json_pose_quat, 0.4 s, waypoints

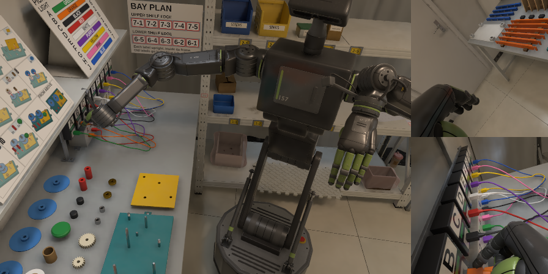R 382 -740 136, 18 -76 -62, -98 -13 -13, 1, tips 9 36 124, 16 59 126, 7 46 62, -10 43 56, -22 42 51. L 461 178 372, 0 0 -100, -100 0 0, 96, tips 15 12 123, 21 -106 124, 4 -106 125, -13 -107 122, -28 -104 102. Base. Camera 1153 124 889, -73 -32 -60, -44 90 6
{"right": {"position": [0.382, -0.740, 0.136], "rotation": [0.241, 0.658, -0.615, 0.361], "gripper": 0.001, "thumb": [0.009, 0.036, 0.124], "index": [0.016, 0.059, 0.126], "middle": [0.007, 0.046, 0.062], "ring": [-0.010, 0.043, 0.056], "little": [-0.022, 0.042, 0.051]}, "left": {"position": [0.461, 0.178, 0.372], "rotation": [0.001, 0.707, -0.707, -0.001], "gripper": 0.096, "thumb": [0.015, 0.012, 0.123], "index": [0.021, -0.106, 0.124], "middle": [0.004, -0.106, 0.125], "ring": [-0.013, -0.107, 0.122], "little": [-0.028, -0.104, 0.102]}, "base": [0.000, 0.000, 0.000]}

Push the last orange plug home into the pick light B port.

{"right": {"position": [0.377, -0.733, 0.133], "rotation": [0.249, 0.692, -0.574, 0.360], "gripper": 0.009, "thumb": [0.014, 0.030, 0.124], "index": [0.016, 0.065, 0.126], "middle": [0.007, 0.043, 0.067], "ring": [-0.010, 0.042, 0.059], "little": [-0.022, 0.040, 0.054]}, "left": {"position": [0.461, 0.177, 0.372], "rotation": [0.000, 0.707, -0.707, -0.001]}}
